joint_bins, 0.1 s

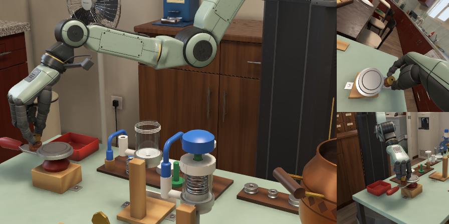R joints 20 28 79 9 -71 -14, 732 -187 120, 1 0 -100, 99 -11 1, 0, tips 4 44 149, 35 71 151, 8 53 84, -14 50 75. Torso joints 650. Camera 1268 853 563, -65 -69 -33, -73 69 0

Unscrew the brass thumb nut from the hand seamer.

128 128 129 128 128 128 5 128 127 128 128 130 128 128 128 128 128 128 128 128
